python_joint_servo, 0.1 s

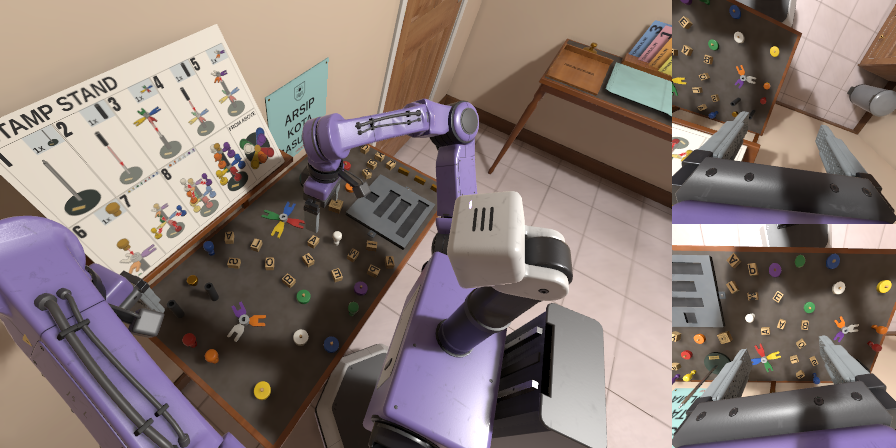R joints 151 44 65 106 -3 -122 98, 391 -164 1067, 0 0 -100, 0 100 0, 94. L joints 156 21 39 57 26 -147 78, 492 252 1196, 0 0 -100, 0 100 0, 94. Torso joints 596. Base. Camera 209 272 1673, 18 -55 -81, -91 -41 8
right.servo_j([2.633, 0.759, 1.135, 1.855, -0.046, -2.128, 1.717])
right.gripper.move(0.094)
left.servo_j([2.726, 0.370, 0.688, 0.994, 0.452, -2.569, 1.368])
left.gripper.move(0.094)
torso.move(0.596)
base.move(0.000, 0.000, 0.000)

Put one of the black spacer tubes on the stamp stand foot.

right.servo_j([2.526, 0.715, 1.209, 1.889, -0.247, -1.994, 1.594])
right.gripper.move(0.054)
left.servo_j([2.723, 0.370, 0.688, 0.991, 0.451, -2.569, 1.366])
